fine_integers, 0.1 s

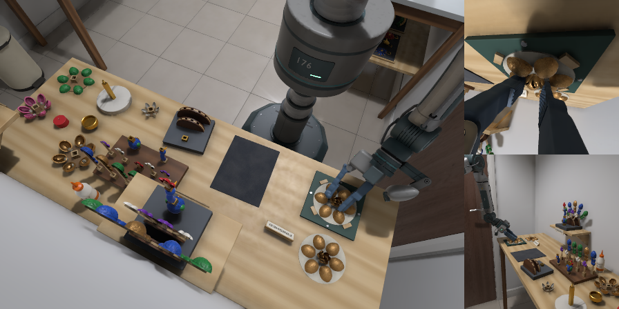R 560 258 33, 71 -21 -67, 31 95 3, 30. Base. Camera 872 79 699, -40 -20 -89, -49 87 3
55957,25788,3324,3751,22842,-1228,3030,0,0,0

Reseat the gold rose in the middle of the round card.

56047,25806,3395,3756,22836,-1209,2504,5,3,2
